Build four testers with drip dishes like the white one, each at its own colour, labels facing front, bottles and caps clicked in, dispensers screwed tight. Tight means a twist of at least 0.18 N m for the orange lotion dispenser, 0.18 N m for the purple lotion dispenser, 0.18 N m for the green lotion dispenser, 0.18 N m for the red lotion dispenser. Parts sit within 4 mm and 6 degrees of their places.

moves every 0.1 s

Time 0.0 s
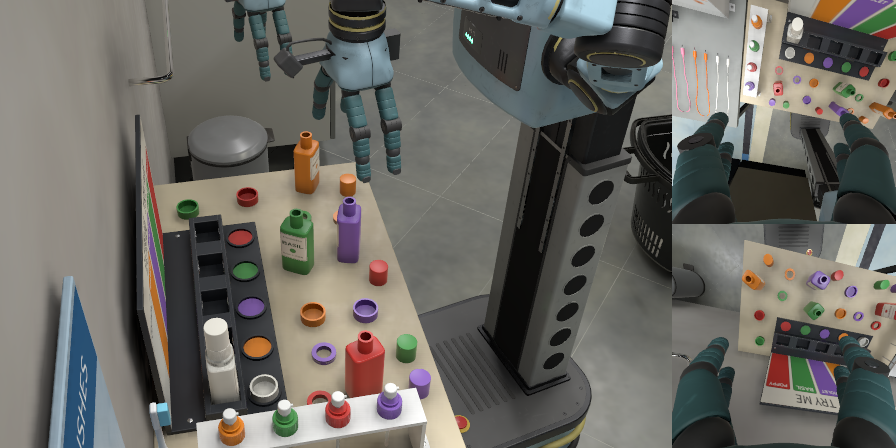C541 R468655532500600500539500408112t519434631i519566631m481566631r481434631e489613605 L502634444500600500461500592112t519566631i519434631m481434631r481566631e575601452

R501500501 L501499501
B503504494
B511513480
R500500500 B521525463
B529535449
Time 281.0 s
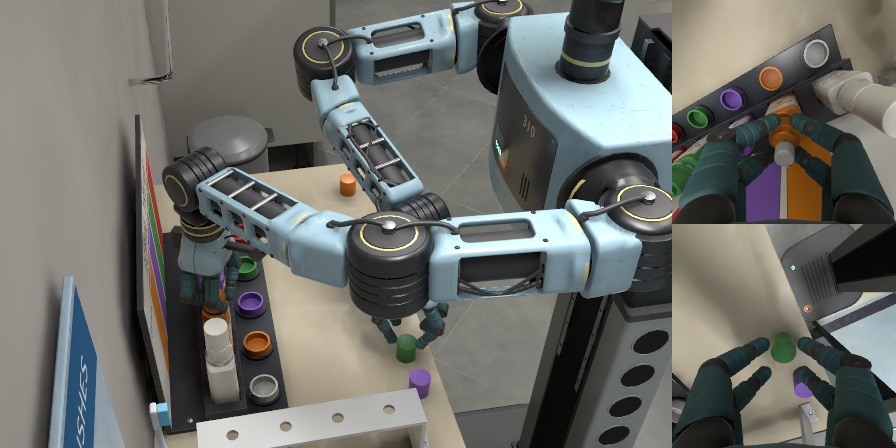C541 R525734457500600500597500476028t518478631i519522631m481522631r481478631e493656523 L451715456500600501461501408008t519513629i519489629m481490628r481511628e512652409

L502500500500566500500
L502500500500566501500
L501500500500566501500
L501500500500566501500
L501500500499566500500
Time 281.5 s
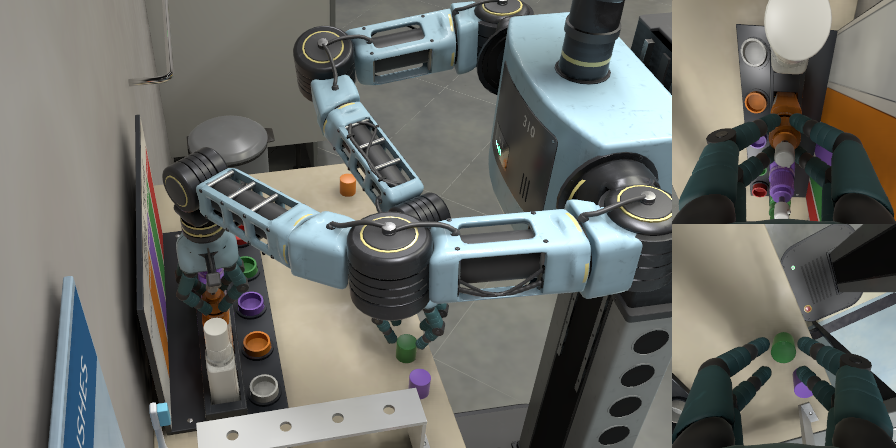C541 R525734457500600500597500476028t518478631i519522631m481522631r481478631e493656523 L451715456500600501401500487008t519513629i519489629m481490628r481511629e512652409

L502500500499566500500
L502499501500564500500
L502499501500554500500t500499500i500504499m500502499r500496499
L501500500500538500500t500505501i500495501m500494501r500505501
L501499500500512501500t500509502i500489502m500488503r500511502
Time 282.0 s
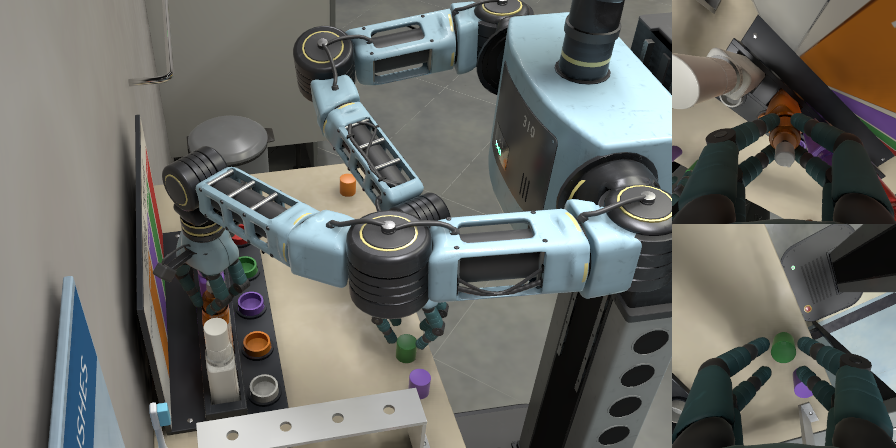C541 R525734457500600500597500476028t518478631i519522631m481522631r481478631e493656523 L452715456500600500423500564012t519516629i519487629m481488629r481514629e512652409

L501499500501487500500t499510502i500488502m500487503r500511502
L502499500501463500500i500490502r500509502
L502499500500446500500t500503501i500495501m500495501r500504501
L501499500500437500500i500499500m500499500
L501499500500435500500t500495500i500504500m500504500r500496500
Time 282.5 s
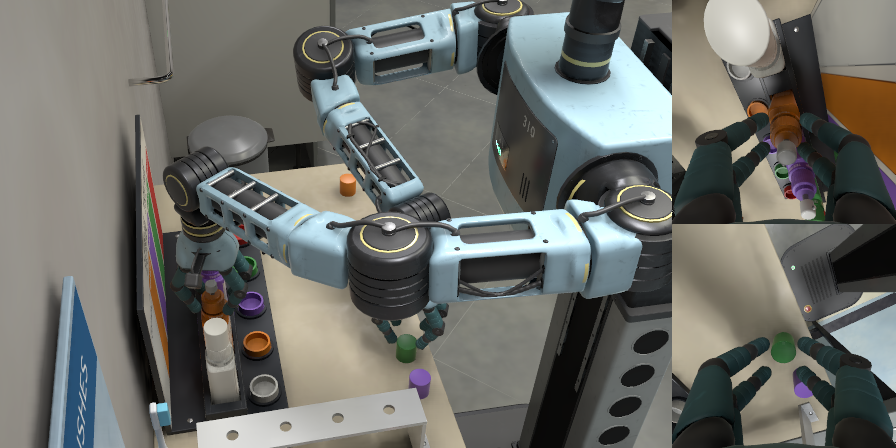C541 R525734457500600500597500476028t518478631i519522631m481522631r481478631e493656523 L452715456500600501400500501031t519524631i519477631m481477631r481523631e512652409

L501499500500435500500t500496499i500506499m500506499r500494499
L502500500500434500500t500496500i500504500m500504500r500497500
L501500500500434500500t500496499i500505499m500506499r500494499
L501499500500434499500t500500501i500499500m500501500r500499500
L501499500500434499500t500501500i500499500m500499500r500501500
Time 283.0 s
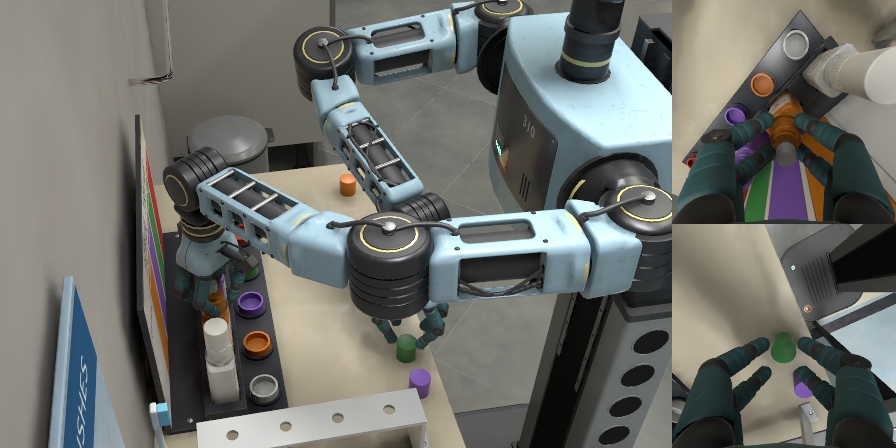C541 R525734457500600500597500476028t518478631i519522631m481522631r481478631e493656523 L451715456500600500449500414021t519519631i519482631m481483631r481517631e512652409

L502499500500434500500t500501500
L502500500500434500500
L502499500500436500500t500495500i500504500m500504500r500496500
L501499500500447500500
L501500500500462500500t500495500r500495500
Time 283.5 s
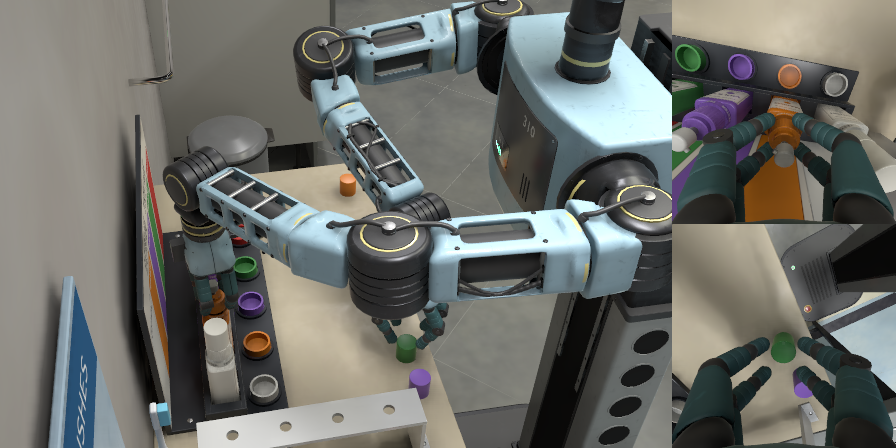C541 R525734457500600500597500476028t518478631i519522631m481522631r481478631e493656523 L452715456500600500540500408015t519515631i519484631m481484631r481516631e512652409

L501500500500488500500t500495500i500504500m500505500r500495500
L502500500500513500500t500495500i500504500m500505500r500501500
L502500500500538500500m500499500
L501500500500554500500t500499499i500501500m500502499r500499499
L501500500500562500500t500496498i500506498m500507497r500491497
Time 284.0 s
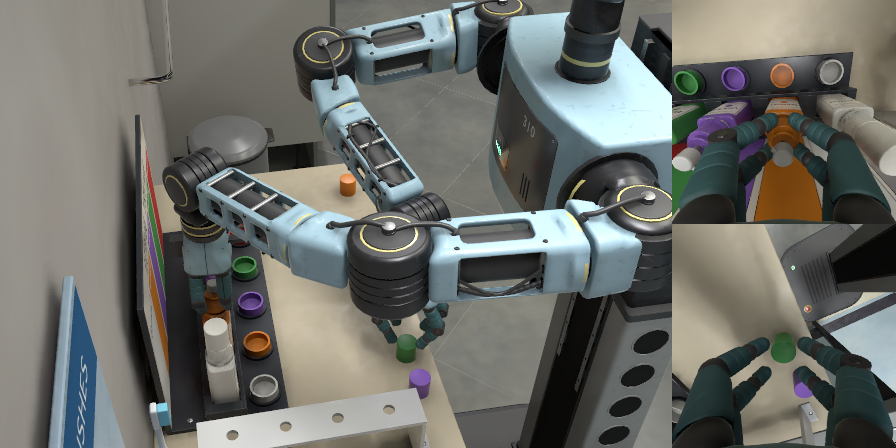C541 R525734457500600500597500476028t518478631i519522631m481522631r481478631e493656523 L451715456500600500501500400009t519512631i519486631m481486631r481515631e512652409

L501500501500565500500t500492496i500512495m500514495r500485495
L502500501500566500500t500489495i500515493m500517493r500483493
L502499501500566500500r500485494
L502499500500566501500
L502499500500566501500
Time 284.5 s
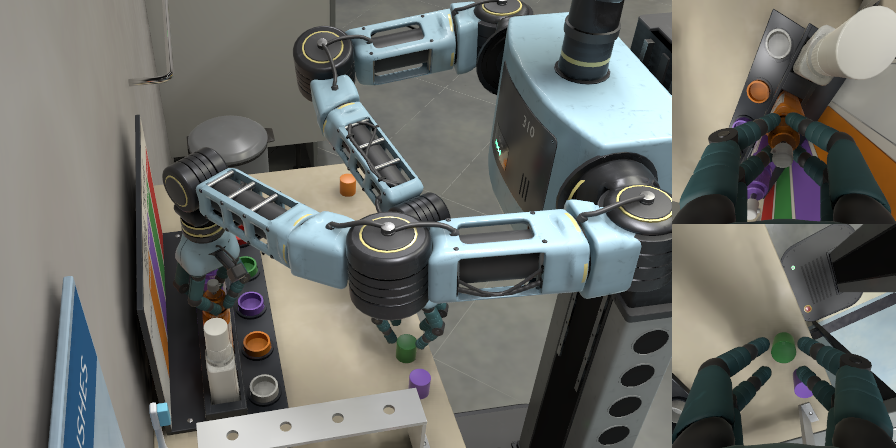C541 R525734457500600500597500476028t518478631i519522631m481522631r481478631e493656523 L452715457500600500414500448004t520509630i519489630m481489630r481511630e512652409

L502499500500566500500t499492497
L501499500500566500500
L501499500500566500500
L501499500500564500500m500514494r500487494
L502498500500553500500t499498498i500507497m500508496r500492496
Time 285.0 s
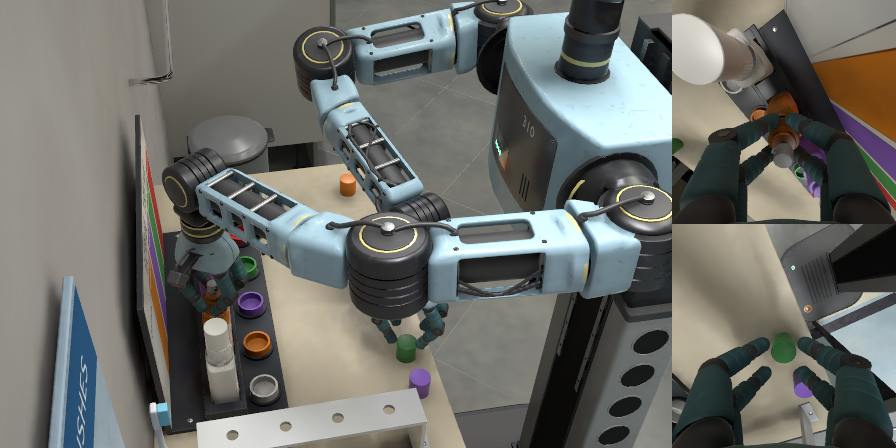C541 R525734457500600500597500476028t518478631i519522631m481522631r481478631e493656523 L451715456500600500411500546004t520509630i519489630m481489630r481511630e512652409

L502498500500538500500t499507501i500496500m500497500r500503500
L502498500500512501500t499513501i500489501m500489501r500511501
L502498500500488501500t499513502i500488502m500488501r500512501
L501498500500463500500t499511500i500490501m500489500r500511500
L501499500500446500500t500504500i500495500m500495500r500505500
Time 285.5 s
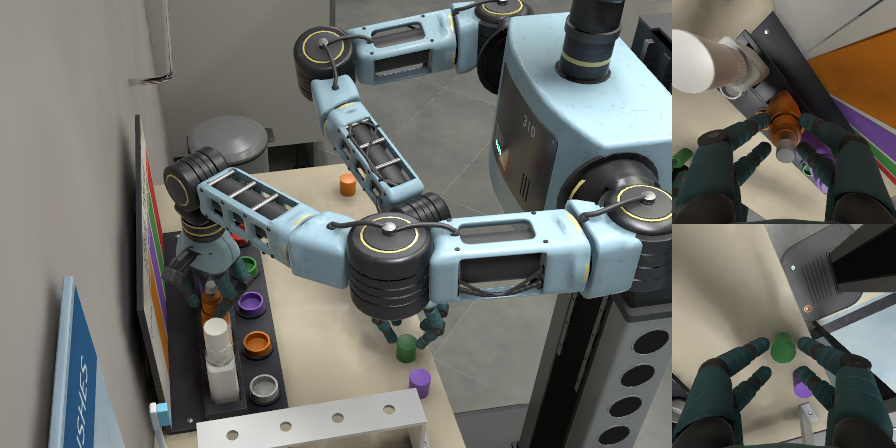C541 R525734457500600500597500476028t518478631i519522631m481522631r481478631e493656523 L452715456500600500408500540031t518524631i519477631m481477631r481524631e512652409

L501500500500437500500m500499500r500501500
L501500500500435500500t500496500i500504500m500505500r500495500
L502499500500435500500t500495500
L502499500500434500500t500498500i500501500m500501500r500498500e499497503
L501499500500434500500t500497499i500505498m500506498r500495498
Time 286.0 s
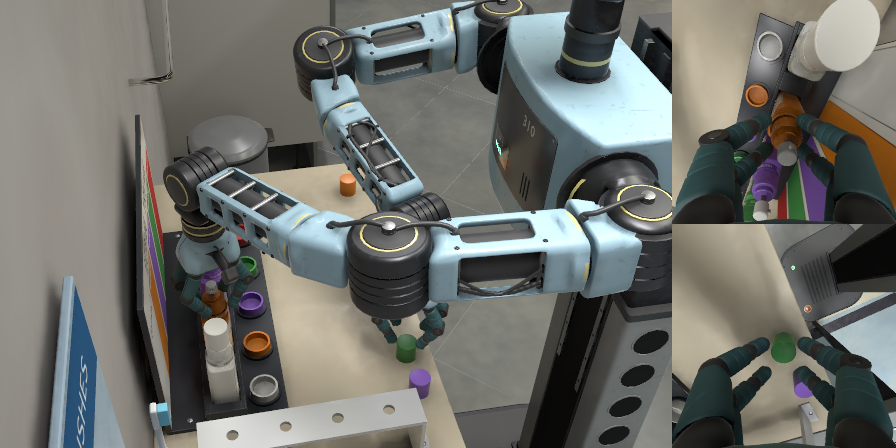C541 R525734457500600500597500476028t518478631i519522631m481522631r481478631e493656523 L452715456500600500413500451025t518521631i519480631m481480631r481520631e512652409

L501499500500434500500t500501500i500501500m500501500r500499500
L501500500500434500500t500496499i500506498m500507498r500494498
L501500500500434500500t500493498i500511497m500511497r500489497
L501499500500434500500t500490497i500515495m500515495r500485495
L502499500500436500500t500495499i500508498m500508498r500492498
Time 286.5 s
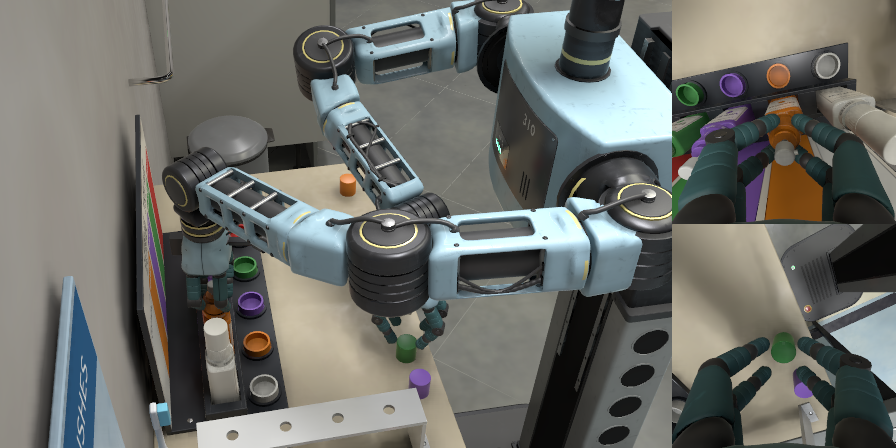C541 R525734457500600500597500476028t518478631i519522631m481522631r481478631e493656523 L451715456500600500499500400011t518515629i519488629m481489629r481512629e512651409

L502499500500447500500t500494498i500509497m500508497r500492497
L502499500500461500500r500492497
L502499500500478500500
L502499500500490500500
hold
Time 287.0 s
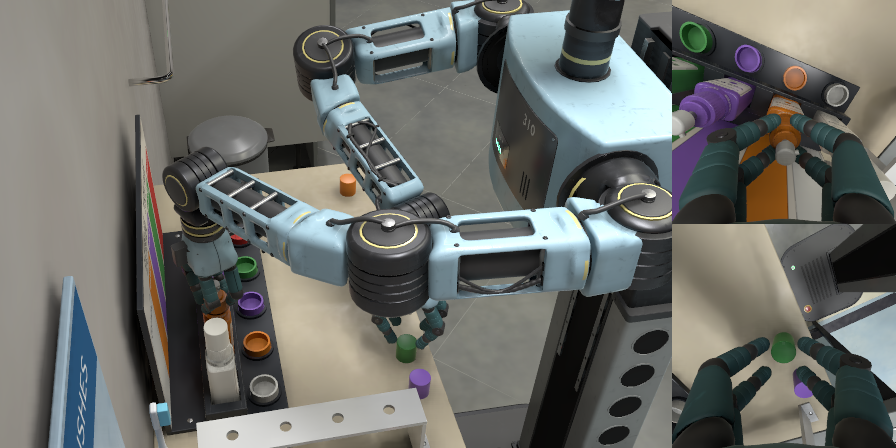C541 R525734457500600500597500476028t518478631i519522631m481522631r481478631e493656523 L452715456500600500553500415008t519514629i519489629m481490629r481511629e512651409

hold
hold
L501500500500511500500
L501500500500523500500
L501500501500541501500
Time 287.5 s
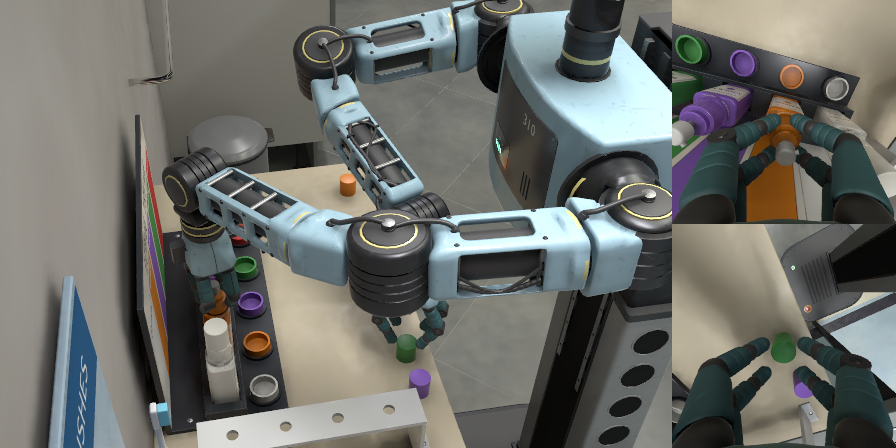C541 R525734457500600500597500476028t518478631i519522631m481522631r481478631e493656523 L451715456500600500537500407008t519513629i519489629m481490629r481511629e512651409

L502499501500554501500
L502499500500562500500
L501499500500565500500
L501500500500566500500
L502499500500566500500
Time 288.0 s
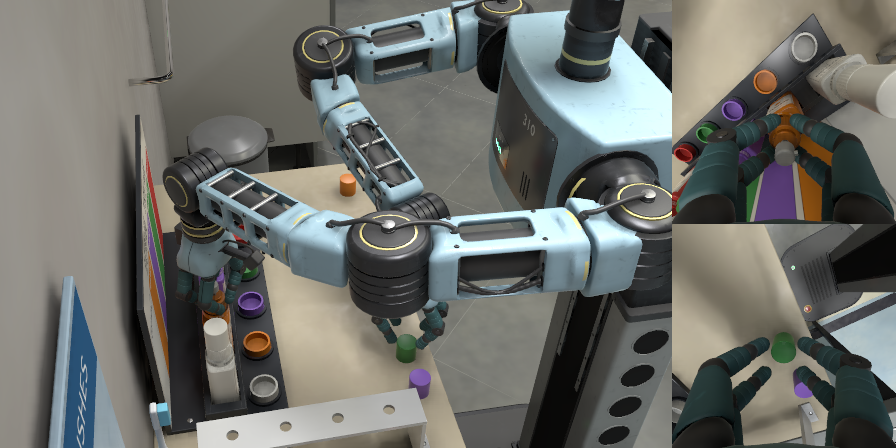C541 R525734457500600500597500476028t518478631i519522631m481522631r481478631e493656523 L451715456500600500452500412008t519513629i519489629m481490629r481512629e512652409

L502499500500566500500
L502499500500566500500
L502499501500566500500r500491496
L502499501500564501500
L502499500500481500500t499494499i500513495m500504498r500490496
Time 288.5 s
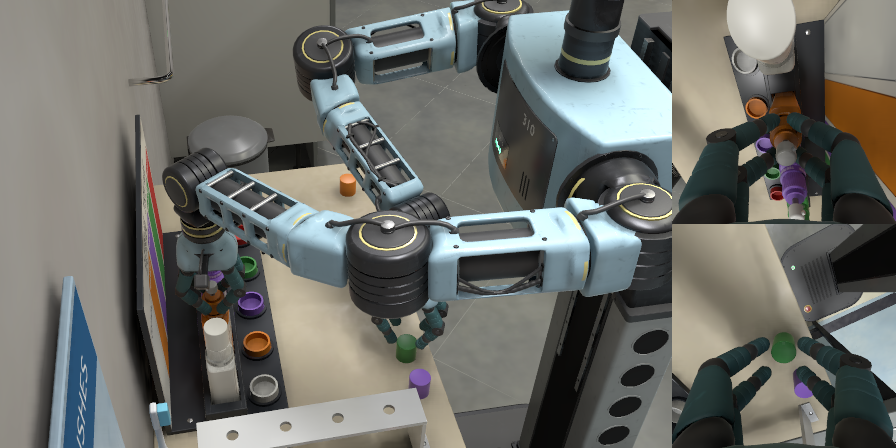C541 R525734457500600500597500476028t518478631i519522631m481522631r481478631e493656523 L451715456500600500400500500005t520510628i519488629m481496627r481511629e512652409

Li500512495m500505498r500489496
hold
L501499500i500510496r500491497
hold
L501499500500504500500
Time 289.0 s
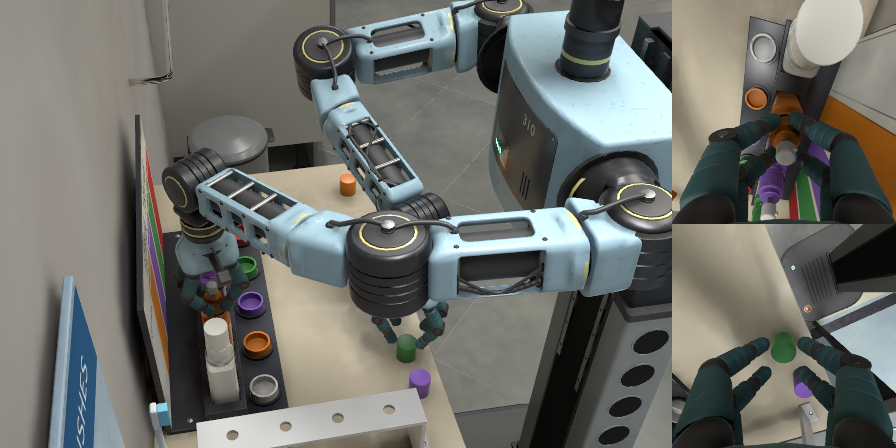C541 R525734457500600500597500476028t518478631i519522631m481522631r481478631e493656523 L451715456501600500408501461005t520511629i519490629m481493628r481509629e512652409

L501498500500511501500
L501498500500517501500
L501498500500520501500
L501499501500522500500t498499499i500506497m500502499r500495498
L501499501500522500500
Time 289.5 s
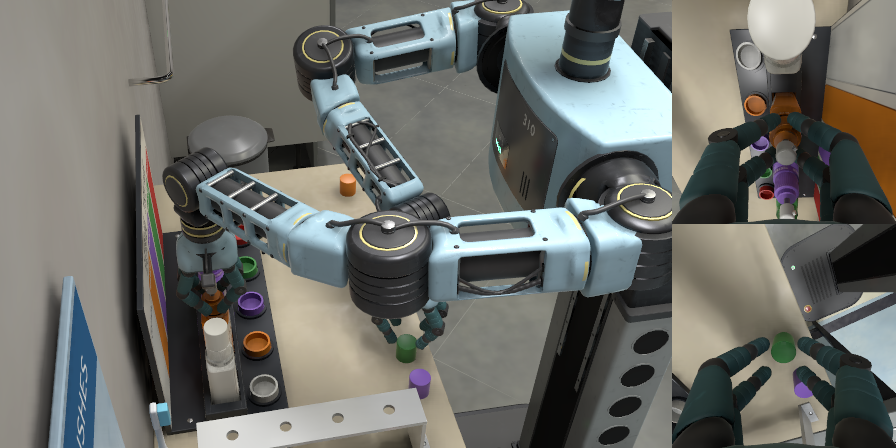C541 R525734457500600500597500476028t518478631i519522631m481522631r481478631e493656523 L451715456500600500401500488006t520511629i519489630m481494628r481510629e512652409

L501499501500522500500
L501498500500522500500t498498500i500508497m500503499r500493497
L501498500500520500500t498498499i500511496m500504498r500491496
L501498500500516500500t498497499i500512495m500505497r500489495
L501498500500511500500
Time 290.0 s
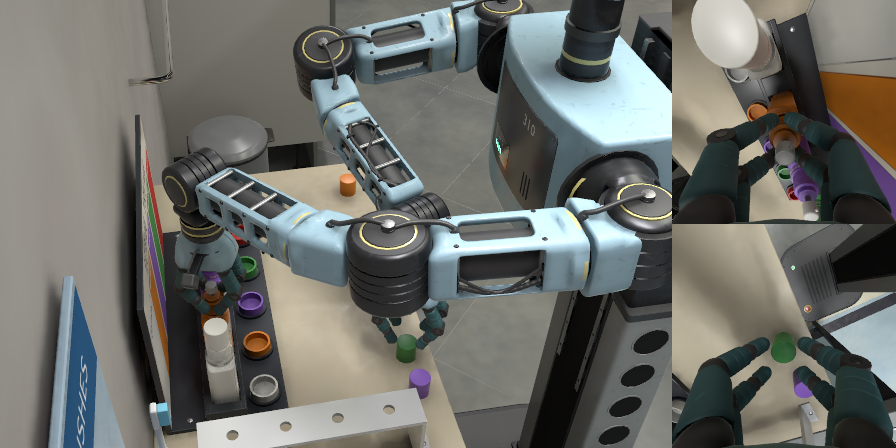C541 R525734457500600500597500476028t518478631i519522631m481522631r481478631e493656523 L451715456500600500401500517004t521507628i519487630m481497627r481510629e512652410

L501499500500496500500t498496499i500515494m500506497r500487495
Lt497497499
hold
hold
hold
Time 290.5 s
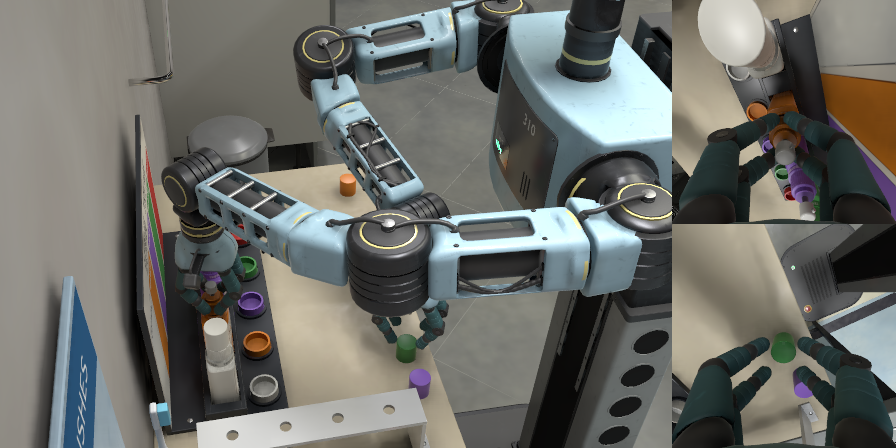C541 R525734457500600500597500476028t518478631i519522631m481522631r481478631e493656523 L451715456500600500401500511003t521507628i519488630m481496627r481509629e512652410

L502499500500495501500t497489494i500526486m500517490r500477487
L502499500500490501500t498485492i500532481m500523485r500472482
L501499500500488501500t498494496i500520489m500511493r500483490
L501499500500489500500t498512502i500495499m500488502r500507500
L501499500500493500500t498526503i500477502m500470504r500525502
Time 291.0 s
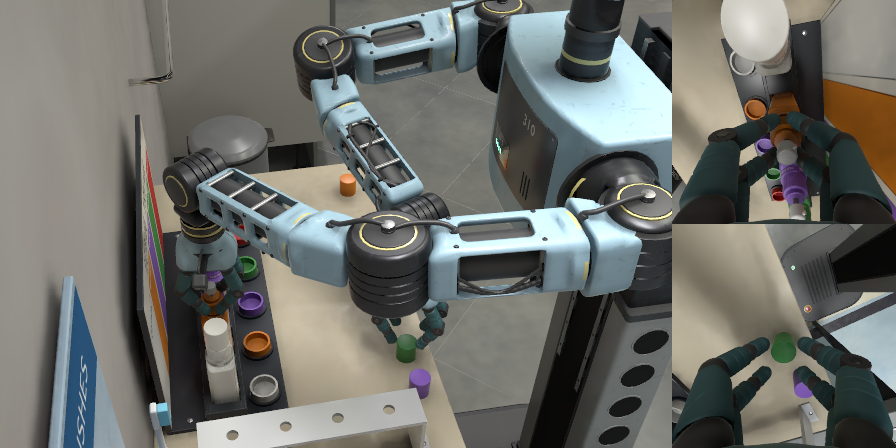C541 R525734457500600500597500476028t518478631i519522631m481522631r481478631e493656523 L451715456500600500400500497008t521512629i519488629m481494627r481511629e512652409

L502500500t498528503i500474502m500466504r500528502
Lt498525501i500477501m500473502r500528501
L501502500t498512500i500490500m500488500r500516500
L501501500500499500500t499501500m500497500r500504500
L501501501500497500500t500496500r500497500
